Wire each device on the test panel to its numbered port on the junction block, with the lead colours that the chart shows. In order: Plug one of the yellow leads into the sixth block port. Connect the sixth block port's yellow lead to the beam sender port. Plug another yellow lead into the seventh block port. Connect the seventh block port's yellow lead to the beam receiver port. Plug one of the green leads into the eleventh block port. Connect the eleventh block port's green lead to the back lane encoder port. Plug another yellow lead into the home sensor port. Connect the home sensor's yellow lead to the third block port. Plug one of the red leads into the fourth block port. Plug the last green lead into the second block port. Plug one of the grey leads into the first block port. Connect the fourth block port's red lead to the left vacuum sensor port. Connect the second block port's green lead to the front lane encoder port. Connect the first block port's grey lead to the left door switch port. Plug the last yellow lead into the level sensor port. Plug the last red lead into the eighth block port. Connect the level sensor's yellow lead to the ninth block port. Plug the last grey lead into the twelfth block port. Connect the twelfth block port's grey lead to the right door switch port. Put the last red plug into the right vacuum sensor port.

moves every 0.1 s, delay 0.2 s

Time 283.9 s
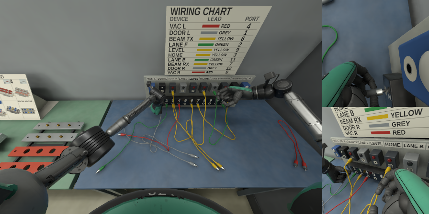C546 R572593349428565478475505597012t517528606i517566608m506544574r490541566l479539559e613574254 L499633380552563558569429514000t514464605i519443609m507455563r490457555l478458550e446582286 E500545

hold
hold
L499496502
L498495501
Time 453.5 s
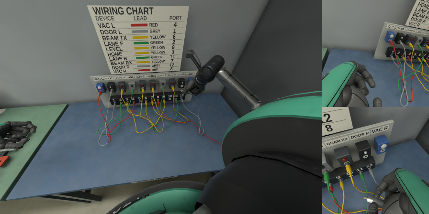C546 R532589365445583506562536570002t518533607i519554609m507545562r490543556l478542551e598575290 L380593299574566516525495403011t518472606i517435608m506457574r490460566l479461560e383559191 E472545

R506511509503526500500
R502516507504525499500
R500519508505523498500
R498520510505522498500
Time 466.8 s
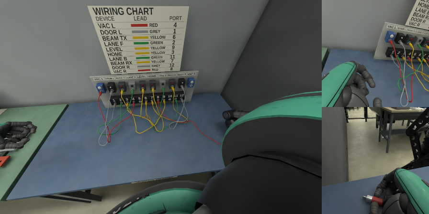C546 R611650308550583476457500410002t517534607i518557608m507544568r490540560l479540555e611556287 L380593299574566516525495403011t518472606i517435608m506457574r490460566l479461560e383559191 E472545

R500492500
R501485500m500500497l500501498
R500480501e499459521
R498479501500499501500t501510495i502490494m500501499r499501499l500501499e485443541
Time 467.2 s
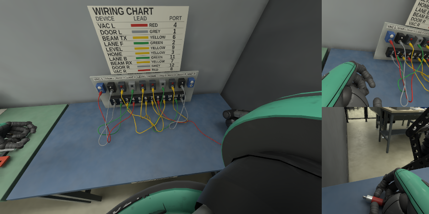C546 R611648308550583476457500410002t517534607i519557608m507544565r490541557l479541552e612551288 L380593299574566516525495403011t518472606i517435608m506457574r490460566l479461560e383559191 E472545

R497481501500500501500
R500480502t501511494i502488493r500501499
R501485501500501500500t502513493i503487492r500501499
Rt501512494i502488493m500500499
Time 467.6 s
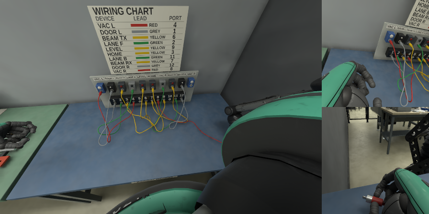C546 R611640308550583476458500409002t517534607i519557608m507545563r490542556l478542551e605530302 L380593299574566516525495403011t518472606i517435608m506457574r490460566l479461560e383559191 E472545

Rt501508496i502491495r500501499l500500499
hold
hold
R491498506499511500500
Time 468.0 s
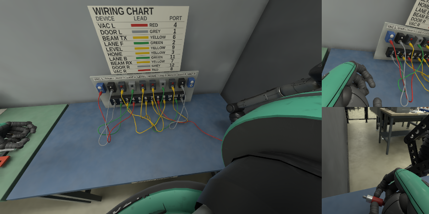C546 R611637308550583476457499410002t517534607i519557608m507545562r490543555l478542551e604528303 L379593299574566516525495403011t518472606i517435608m506457574r490460566l479461560e382559191 E472545

R483497511497522500500
R482497513497527500500
R484497512497527500500t501511494i502489493m500500501r500500501l500500501
R483497512496527501500t502513493i503487492
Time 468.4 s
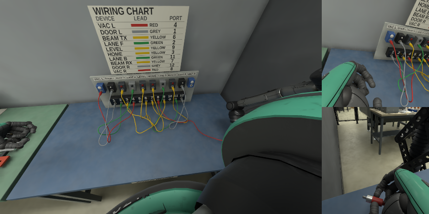C546 R606636311544582464440497420002t517534607i519557608m507545562r490543555l478542550e609538297 L380593299574566516525495403011t518472606i517435608m506457574r490460566l479461560e383559191 E472545

R479498512496527502500t502515491i503485490
R480498512496527501500t502517490i504484489l501500500
R480497513497527501500t502516491
R480497513497527502500t502513493i503487492m500500499r499500499
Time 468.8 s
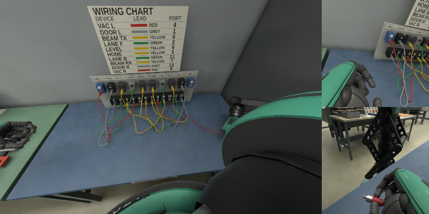C546 R598635315525581446414493449002t518534606i518557608m507545563r490543556l478542551e610553290 L379593299574566516525495403011t518472606i517435608m506457574r490460566l479461560e382559191 E472545

R482498512498527502500t501511494i502488493
R482498512498528503500t502513493i503487492
R482498511498528503500t501511494i502488493
R481498511499527503500t501513493i502487492e506506481
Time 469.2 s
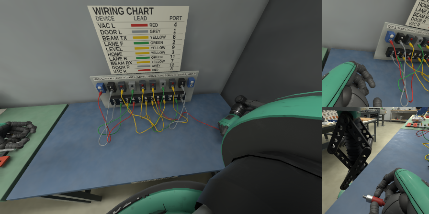C546 R589633320500578438402489486002t518534606i519557609m507545562r490543556l478542551e611557287 L380593299574566516525495403011t518472606i517435608m506457574r490460566l479461560e383559191 E472545

R481498511499527503500t502515492i503485491
R482497510499528503500t502517490i504484489
R482495510500528503500t502518489i504482487
R482494510500528502500e503516460
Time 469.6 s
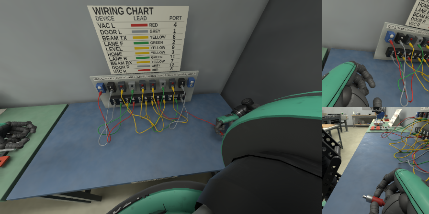C546 R580632325472576442405485526002t518534606i518557609m507545562r489543556l478542551e613559278 L380593299574566516525495403011t518472606i517435608m506457574r490460566l479461560e383559191 E472545

R481492511499528501500e498523455
R481489512499528501500e496520457
R482487512499527500500t502517491i503484489e495515459
R482485513498527499500t502518489i504482487e494511462
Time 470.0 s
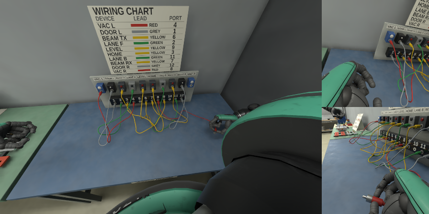C546 R571629331449575457423483562002t518534606i519557609m507545562r489543556l478542551e613566261 L379593299574566516525495403011t518472606i517435608m506457574r490460566l479461560e382559191 E472545

R481483514497527499500e491511464
R481479515496528499500e490510467
R482477516496528498500t502517490i504483488e490508472
R482477516495527498500e492506478
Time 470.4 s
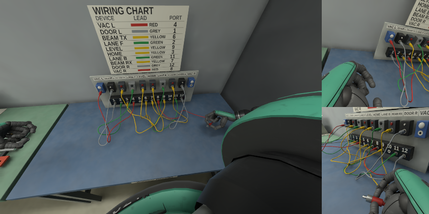C546 R563622337437574477452486587002t518534606i518557609m507545562r489543556l478542551e610571246 L380593299574566516525495403011t518472606i517435608m506457574r490460566l479461560e383559191 E472545

R482476516495527499500t502518489i504482487e493505484
R484477517494528499500e495504490
R486478517494528499500e498502497
R487481518494528499500e497506504
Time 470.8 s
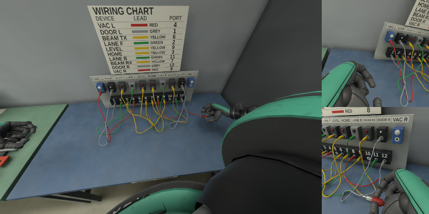C546 R555612345433575498489494599002t518534606i518557609m507545562r489543556l478542551e608572239 L380593299574566516525495403011t518472606i517435608m506457574r490460566l479461560e383559191 E472545

R489484518493527499500
R493486519493527499500
R496489519493528499500
R498492519492528500500
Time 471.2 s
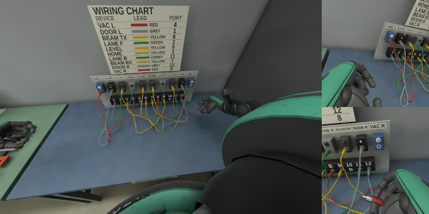C546 R550604352437576515527503596002t518534606i519557609m507545562r489543556l478542551e605578243 L380593299574566516525495403011t518472606i517435608m506457574r490460566l479461560e383559191 E472545

R500494519491527500500
R502496520491527501500
R502496520491527501500
R502496519491526502500
